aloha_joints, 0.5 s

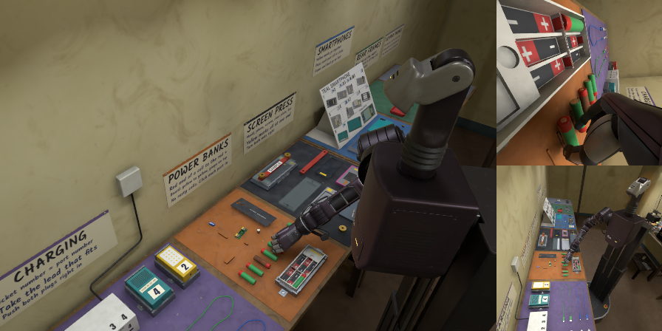R joints -30 46 -18 89 -9 4 -9, 287 -310 842, 52 -30 -80, 51 86 0, 15, tips 13 20 104, 13 57 106, 6 36 62, -9 34 55, -18 33 50. Torso joints 882. Base. Camera 276 568 1885, 10 -78 -62, -99 -15 2
[-0.523, 0.800, -0.322, 1.557, -0.149, 0.077, -0.166, 0.18, 0.013, 0.020, 0.104, 0.013, 0.057, 0.106, 0.006, 0.036, 0.062, -0.009, 0.034, 0.055, -0.018, 0.033, 0.050, 0.882, 0.000, 0.000, 0.000]

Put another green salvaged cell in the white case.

[-0.514, 0.789, -0.328, 1.533, -0.153, 0.089, -0.170, 0.05, 0.013, 0.025, 0.104, 0.014, 0.048, 0.106, 0.006, 0.036, 0.062, -0.009, 0.034, 0.055, -0.018, 0.033, 0.050, 0.882, 0.000, 0.000, 0.000]
